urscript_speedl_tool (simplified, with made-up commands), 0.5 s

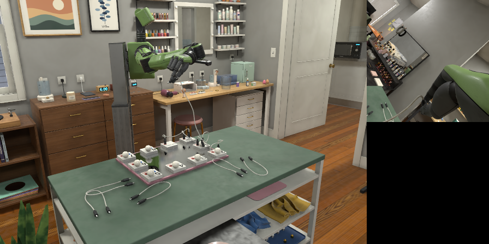R -47 183 1235, -47 78 -41, -30 -58 -76, 1, tips 14 34 125, 16 56 127, 6 45 65, -10 42 59. Base. Camera 1415, -1 29 96, 100 2 0

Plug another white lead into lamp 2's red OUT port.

speedl(in_tool([-0.124, 0.068, 0.088, 0.07, -0.54, 0.13]), a=5)
rq_move(255)
set_thumb([0.000, 0.002, -0.001])
set_index([0.000, -0.002, 0.000])
set_middle([0.000, 0.000, 0.000])
set_ring([0.000, 0.002, -0.002])
set_base([0.000, 0.000, 0.000])
